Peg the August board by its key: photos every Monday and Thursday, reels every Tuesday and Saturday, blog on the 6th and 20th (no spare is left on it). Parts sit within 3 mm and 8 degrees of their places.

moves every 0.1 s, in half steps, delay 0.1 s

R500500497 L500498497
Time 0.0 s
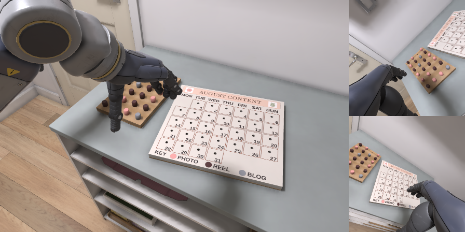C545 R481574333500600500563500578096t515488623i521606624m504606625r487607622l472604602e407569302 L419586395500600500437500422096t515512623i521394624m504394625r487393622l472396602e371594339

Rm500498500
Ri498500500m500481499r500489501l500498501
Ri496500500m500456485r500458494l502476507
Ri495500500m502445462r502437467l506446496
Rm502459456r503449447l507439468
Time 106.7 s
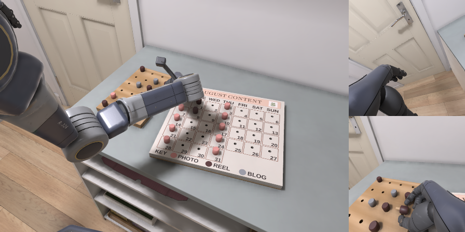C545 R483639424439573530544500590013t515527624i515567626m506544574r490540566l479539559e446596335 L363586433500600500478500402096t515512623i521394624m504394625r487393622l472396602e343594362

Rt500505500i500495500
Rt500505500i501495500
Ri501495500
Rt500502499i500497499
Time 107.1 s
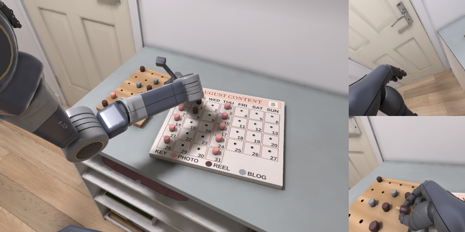C545 R483639424439573530543500590007t515532625i516563626m506544574r490540566l479539559e446596335 L363586433500600500478500402096t515512623i521394624m504394625r487393622l472396602e343594362

Rt500509497i501490497m500500498r500500498l500500499
Rt501515494i502485494m500500497r500500497l501500497
Rt501512496i502489496m500500497
Rt501507498i501493498m500500497r500500497l501501497
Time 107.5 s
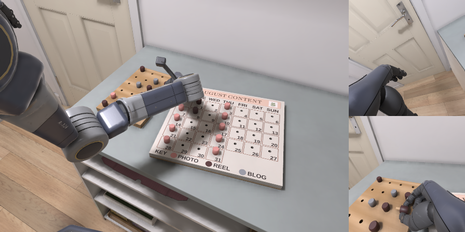C545 R483639424439573530543500590005t515533624i515561625m507544572r490540564l479539557e446596335 L363586433500600500478500402096t515512623i521394624m504394625r487393622l472396602e343594362

Rm500500497r500500497
Rm500500497l500500498
Rm500500497r500500497l500500498
R499496498
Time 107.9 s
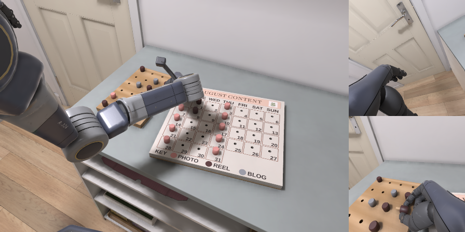C545 R483639424439573530543500590006t515533624i515562625m507544568r490540561l479540555e446596335 L363586433500600500478500402096t515512623i521394624m504394625r487393622l472396602e343594362

R499492498m500500497r500501497l500501498
R499486498
R500480497m500500497l500501498
R500476497
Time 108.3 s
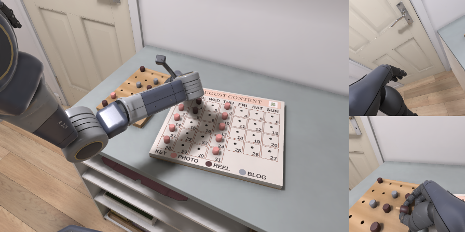C545 R483636424439573530543500590006t515533624i515562625m507544565r490541558l478541552e446596335 L363586433500600500478500402096t515512623i521394624m504394625r487393622l472396602e343594362

R499474498502500499500r500501499
R499470498
R500468494499498496500
R502468490499496490500
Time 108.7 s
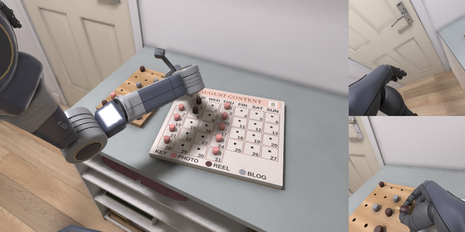C545 R484630423440574529543499590006t515533624i515562625m507544564r490542557l478541551e445596334 L363586433500600500478500402096t515512623i521394624m504394625r487393622l472396602e343594362

R507472483498494480500
R511480477498492473500
R512484474496490469500
R512488471497488466500
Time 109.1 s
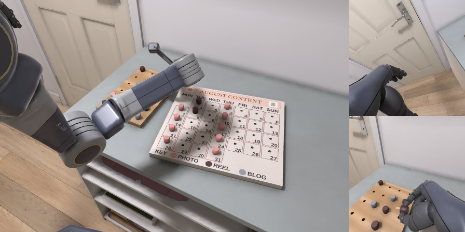C545 R486626419453585525537493593006t515533624i515562625m507544564r490542557l478541551e445597332 L363586433500600500478500402096t515512623i521394624m504394625r487393622l472396602e343594362

R510490472497488466500
R513492473498490467500
R512494471498490467500
R512496471497488466500
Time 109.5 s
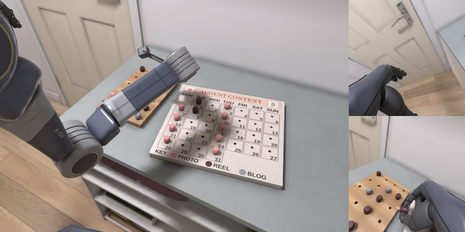C545 R490625413475595520527487595006t515533624i515562625m507544564r490542557l478541551e443599326 L363586433500600500478500402096t515512623i521394624m504394625r487393622l472396602e343594362

R512496471497488466500
R512498471497490466500
R512500471497490466500
R512500471497490466500
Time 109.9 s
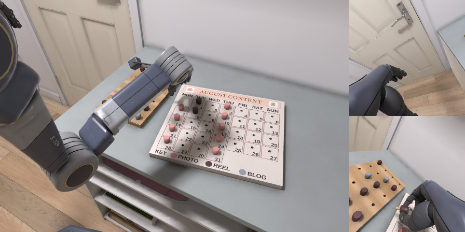C545 R494625406499599516515484598006t515533624i515562625m507544564r490542557l478541551e442601320 L363586433500600500478500402096t515512623i521394624m504394625r487393622l472396602e343594362

R512500471497488466500
R512502471497488466500
R510504470497490466500
R510506470497490466500
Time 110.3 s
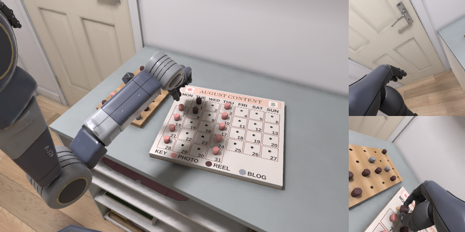C545 R497626400523596514503485599006t515533624i515562625m507544564r490542557l478541551e440602311 L363586433500600500478500402096t515512623i521394624m504394625r487393622l472396602e344594362

R512508471497490466500
R512508471497490466500
R512510471497490466500
R512510471498490467500
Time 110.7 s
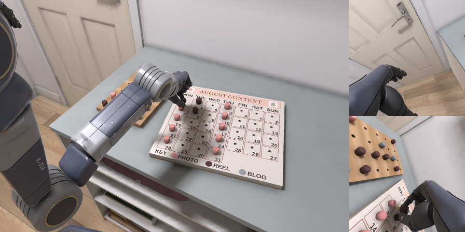C545 R501627394546587514491488599006t515533624i515562625m507544564r490542557l478541551e438602301 L363586433500600500478500402096t515512623i521394624m504394625r487393622l472396602e344594362

R512510471498488467500
R512508471496490469500
R512508474496492471500
R508508479497492476500
